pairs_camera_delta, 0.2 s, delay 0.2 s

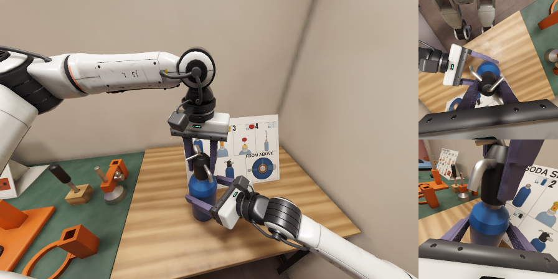R -30 164 474, -70 1 72, 63 -46 62, 93. L -21 80 402, 0 80 60, -98 -11 16, 49. Base. Camera 542, 0 -80 -60

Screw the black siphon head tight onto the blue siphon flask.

R: position x=+0 y=+2 z=+2 rotation rx=-0.2 ry=+0.0 rz=-0.4 grip=-10 | L: position x=+0 y=+0 z=+0 rotation rx=+0.0 ry=+6.7 rz=+5.3 grip=-10 | base forward=+0 left=+0 turn_left=+0.0
